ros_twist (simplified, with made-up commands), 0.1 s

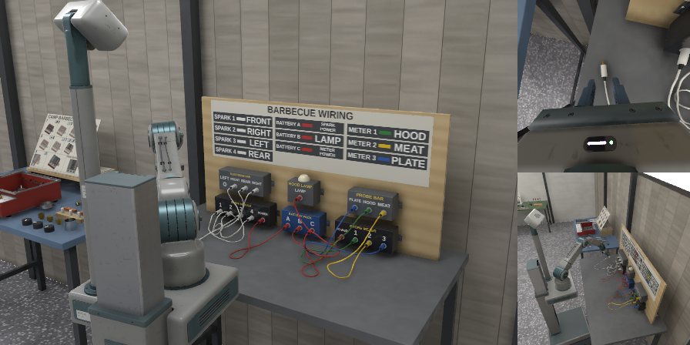R 690 403 65, 46 9 -88, 16 -99 -2, 32. Camera -1038 -739 773, 88 40 -27, 41 -91 -2

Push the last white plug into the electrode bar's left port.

twist: {linear: {x: 0.046, y: 0.008, z: -0.073}, angular: {x: -0.09, y: 0.03, z: 0.08}}
gripper: {position: 0.032}
